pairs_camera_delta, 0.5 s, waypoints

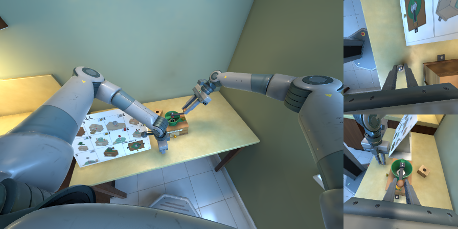R 85 -27 730, -62 63 47, -26 -72 64, 27. L -57 223 730, 0 66 75, -25 -72 64, 25. Base. Camera 715, 0 -66 -75

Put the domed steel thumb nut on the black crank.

R: position x=+0 y=+0 z=+0 rotation rx=+0.1 ry=+0.0 rz=+0.0 | L: position x=+21 y=-102 z=-45 rotation rx=+0.3 ry=-29.6 rz=-33.7 grip=-25 | base forward=+0 left=+0 turn_left=+0.0
